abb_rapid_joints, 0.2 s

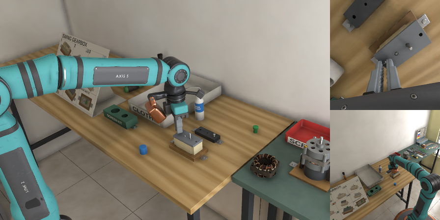R joints 15 -8 114 0 73 -166, 550 -131 76, 0 0 -100, -48 -88 0, 8. Camera -139 -850 762, 57 64 -52, 71 -70 -9
MoveAbsJ [15.0,-7.7,114.4,0.1,73.1,-166.1], vmax, fine, tool0;
g_MoveTo 7.8;

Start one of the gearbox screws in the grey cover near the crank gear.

MoveAbsJ [15.0,-7.5,114.8,0.1,72.6,-166.1], vmax, fine, tool0;
g_MoveTo 0.4;
